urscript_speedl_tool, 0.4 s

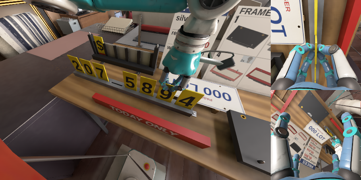R 377 -173 32, 0 100 0, -91 0 41, 126, tips 0 -73 123, 72 0 123, 0 72 123, -72 0 123. L 112 217 199, -1 100 0, 37 0 -93, 9, tips 0 11 123, 11 0 124, 0 -12 124, -11 0 123. Base. Head 24 50. Camera 323, 0 77 64, 100 0 0

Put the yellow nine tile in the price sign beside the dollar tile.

speedl(in_tool([0.000, 0.000, 0.000, 0.00, 0.00, 0.00]), a=5) # right
rq_move(0) # right
set_thumb([0.000, 0.000, 0.000]) # right
set_index([0.000, 0.000, 0.000]) # right
set_middle([0.000, 0.000, 0.000]) # right
set_ring([0.000, 0.000, 0.000]) # right
speedl(in_tool([0.001, -0.001, -0.011, 0.00, 0.00, 0.00]), a=5) # left
rq_move(255) # left
set_thumb([0.000, -0.025, -0.016]) # left
set_index([-0.037, 0.000, -0.027]) # left
set_middle([0.000, 0.039, -0.025]) # left
set_ring([0.037, 0.000, -0.025]) # left
set_base([0.000, 0.000, 0.000])
set_head([0.00, 0.00])
